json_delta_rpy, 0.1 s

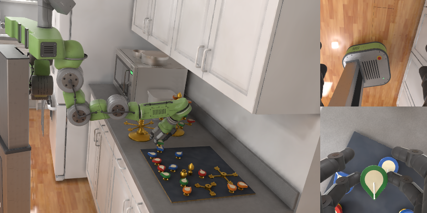R 542 -277 93, -9 48 -87, 98 20 1, 46, tips 18 -31 146, 18 31 146, -18 24 145, -18 -24 146. L 164 532 36, 0 0 -100, 98 -21 0, 126, tips 18 74 147, 18 -74 147, -18 -74 147, -18 74 147. Base. Camera -496 -1610 893, 57 74 -35, 81 -57 13

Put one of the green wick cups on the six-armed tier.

{"right": {"position": {"x": -5.2, "y": 17.8, "z": 9.4}, "rotation": {"roll": -0.3, "pitch": -0.1, "yaw": -9.2}}}
